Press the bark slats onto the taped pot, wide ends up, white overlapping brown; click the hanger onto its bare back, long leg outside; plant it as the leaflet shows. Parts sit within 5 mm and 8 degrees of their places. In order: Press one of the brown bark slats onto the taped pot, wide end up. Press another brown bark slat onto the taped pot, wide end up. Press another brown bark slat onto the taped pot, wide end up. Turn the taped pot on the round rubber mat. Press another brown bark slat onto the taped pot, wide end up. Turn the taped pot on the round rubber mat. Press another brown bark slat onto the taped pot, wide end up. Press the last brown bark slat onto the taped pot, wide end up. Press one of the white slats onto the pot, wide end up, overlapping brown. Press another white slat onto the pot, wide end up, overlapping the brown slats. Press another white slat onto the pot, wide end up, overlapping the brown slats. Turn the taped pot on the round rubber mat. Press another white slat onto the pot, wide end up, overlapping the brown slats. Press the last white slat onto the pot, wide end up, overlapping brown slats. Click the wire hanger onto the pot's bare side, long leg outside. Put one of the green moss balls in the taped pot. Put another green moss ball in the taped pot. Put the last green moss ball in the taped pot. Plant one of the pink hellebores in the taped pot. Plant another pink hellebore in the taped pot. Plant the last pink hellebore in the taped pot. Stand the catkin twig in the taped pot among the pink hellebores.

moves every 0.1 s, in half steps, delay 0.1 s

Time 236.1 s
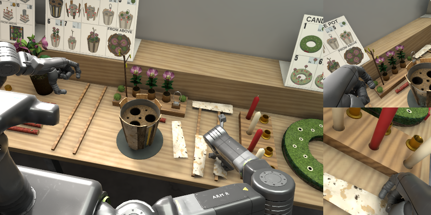C546 R576731400481595525595524482029t515516612i515577612m506543568r490541560l479540555e576645323 L436654419539592498456517412038t515490615i515416616m506456574r490460566l479461560e352670390

hold
R496502500
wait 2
R496502500
hold
R496500500
hold
Ri500499500
R496500500
hold
R496498500t500501499i500499499
R496496500
R496494500
R496492500t500501499
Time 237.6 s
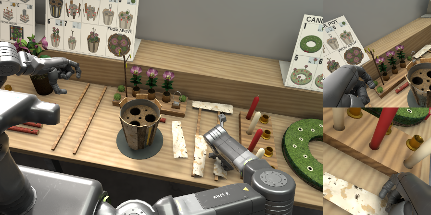C546 R576731400480595525595524482029t515517611i515578612m506543568r490541560l479540555e576645323 L436654419539592498456517411038t515490615i515416616m506456574r490460566l479461560e352670390

R496486499t500501499i500497499
R498476499t500502499m500501499l500500499
R498466499t500502499i501495499m500501498r499501499l500501499e502486494
R496460499t500503499i501495499r499501498l500501498
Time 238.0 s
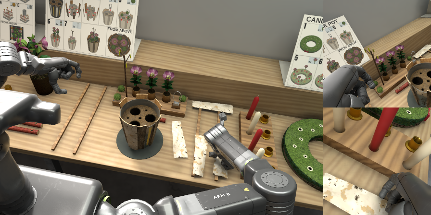C546 R576728400480595525595525482027t515518610i515578611m506544568r490541560l479540555e577644322 L436654419539592498456516411038t515490615i515416616m506456574r490460566l479461560e352670390

R496462499m500500498
R498470499t500503499i500496498m500500498r500501498l500500498
R498480499i500498499m500500497r500501498l500500498
Rt501495498i501498497m500499509r500499508l501498507
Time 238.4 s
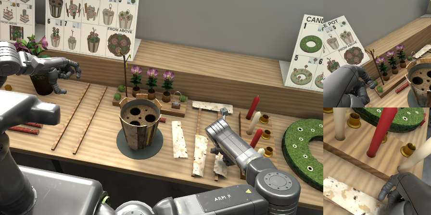C546 R576722400480595525595525482022t515521609i516573610m506544565r490542558l478541553e577642321 L436654419539592498457517411038t515490615i515416616m506456574r490460566l479461560e353671390

Rt501499498
Rt501502498m500500506r500499505l500499505
Rm500501503r500500502l500500502
Rt500501499i499502500
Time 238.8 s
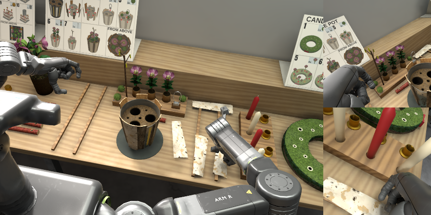C546 R576721400480595525595525482021t516521607i517571607m506543573r490541565l479539559e577642320 L436654419539592498456517411038t515490615i515416616m506456574r490460566l479461560e353671390

Rt500493500i499507500
R498498499t499487508i498513508
R498500499501500498500t499489508
R498504499499500497500
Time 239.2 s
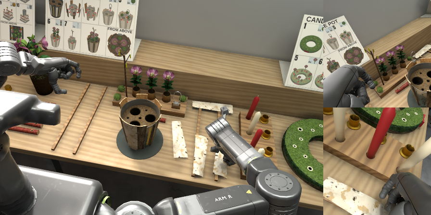C546 R576721400480595525595525482028t516517608i516577609m506544574r490541566l479539559e577642320 L436654419539592498456517412038t515490615i515416616m506456574r490460566l479461560e353671390

R498506499500500496500t499497502
R500506500500502496500t499499501
R500506500500502496500
R500506500
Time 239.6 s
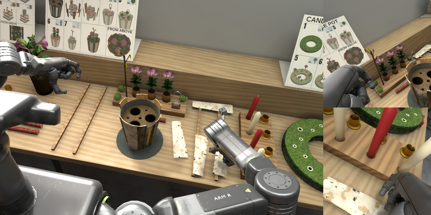C546 R576722401482595525596522482039t515510614i515584615m506544574r490541566l479539559e577642322 L436654419539592498456517411038t515490615i515416616m506456574r490460566l479461560e353671390

R500508500500500496500
R499512497
R499516497
R498518499501502498500
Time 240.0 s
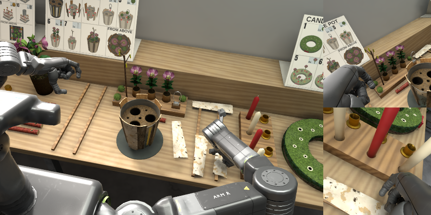C546 R576725401485596524596520481039t515510615i515584615m506544574r490541566l479539559e576643323 L436654419539592498456517411038t515490615i515416616m506456574r490460566l479461560e353671390

R498518499
R498516499
R498512499
R498506499t501500499i500499499
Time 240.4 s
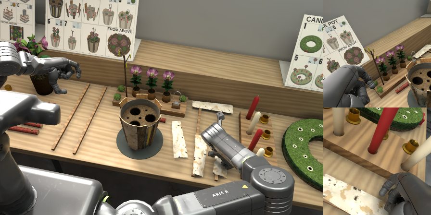C546 R576729401486596524596519480039t515510615i515584615m506544574r490541566l479539559e576644325 L436654419539592498456517411038t515490615i515416616m506456574r490460566l479461560e353671390

R499504497t501503498i500498500
R498504499t501505499i501495499m500500499r500500499l500500499
R496506500t501508499i501492499m500500497r500500497l500500497
R496508500t500509499i501490498l501500497
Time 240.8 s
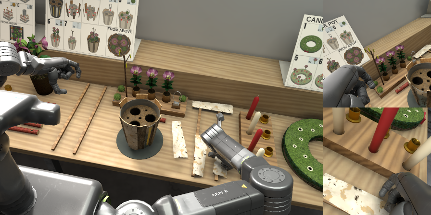C546 R577730401486596525596519480036t515512613i515582614m506544574r490541566l479539559e576645325 L436654419539592498456517412038t515490615i515416616m506456574r490460566l479461560e353671390

R496506500t500508499m500500497r500500497l501501497
Rt500502499i500498500m500500497r500500497l501501498
Rt500500499i499500500m500500497l500501498
Rm500500497r500501498
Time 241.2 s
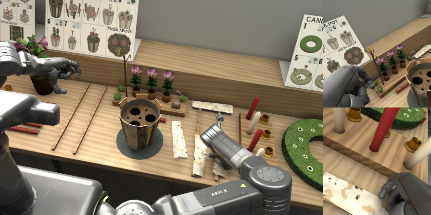C546 R576731401486596525596519480029t516516613i516577613m506544570r490541562l479540556e576645326 L436654419539592498456517412038t515490615i515416616m506456574r490460566l479461560e353671390

hold
Rt500501500
Rt500502499i500499499
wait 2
Rt500502499
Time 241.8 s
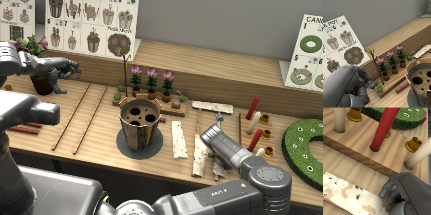C546 R576731401486596525596519481030t516516611i515578611m506544568r490541560l479540554e575645326 L436654419539592498456517411038t515490615i515416616m506456574r490460566l479461560e353671390

hold
hold
R499498497
hold
